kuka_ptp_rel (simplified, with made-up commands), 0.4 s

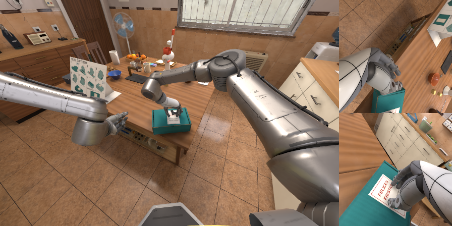R joints 95 22 -101 67 -93 100 -31, 631 -68 90, 1 -3 -100, 3 -100 3, 34, tips 14 26 134, 25 76 136, 7 76 135, -11 43 72. L joints 99 67 -108 139 -145 65 67, 552 187 180, 85 -48 -22, -6 -50 87, 16, tips 16 -35 134, 25 -67 135, 7 -67 135, -11 -44 71. Torso joints 652. Base. Head -5 44. Camera 137 -5 593, 71 -6 -70, -8 -100 0

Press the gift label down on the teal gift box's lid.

R: PTP_REL {A1 0.70, A2 2.06, A3 0.58, A4 7.41, A5 1.09, A6 0.95, A7 5.32}
R: GRIP(35.4)
L: GRIP(15.6)
